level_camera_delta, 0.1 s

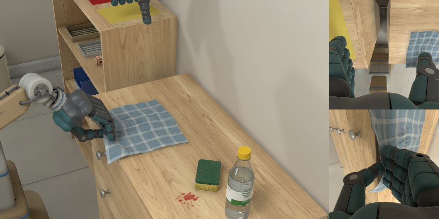R -188 898 1183, 60 75 29, 68 -67 31, 0, tips 0 -11 181, 43 7 184, 14 7 184, -14 7 184, -43 7 184. L -97 651 1547, 1 100 0, 43 0 -91, 156, tips 0 97 180, 43 -93 183, 14 -93 183, -14 -93 183, -43 -93 183. Camera 940, 0 57 82, 100 0 0

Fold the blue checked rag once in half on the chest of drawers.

R508496503492500516500t500527485i500489495m500489495r500489495l500489495 L501501500500500500500
